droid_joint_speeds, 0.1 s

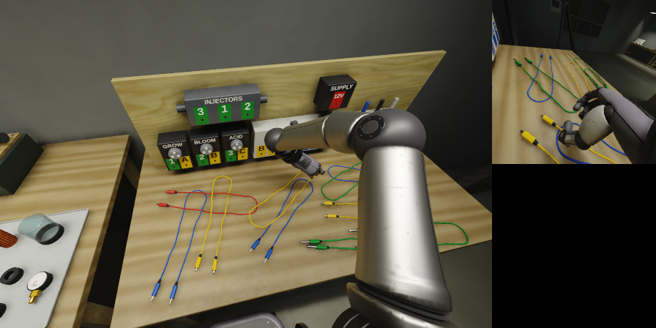R joints 119 26 25 83 100 84 12, 520 -330 82, 35 -40 -85, -79 -61 -3, 13, tips 14 22 91, 14 58 91, 5 37 62, -8 34 56. Torso joints 710. Base. Head -12 48. Camera 128 -18 602, 66 -14 -74, -21 -98 0

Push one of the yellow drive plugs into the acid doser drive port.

[-0.23, -0.05, 0.00, -0.22, -0.01, -0.06, 0.00, 0.84, 0.000, 0.000, 0.000, 0.000, 0.000, 0.000, 0.000, 0.000, 0.000, 0.000, 0.000, 0.000, 0.000, 0.000, 0.000, 0.00, 0.00, 0.00]
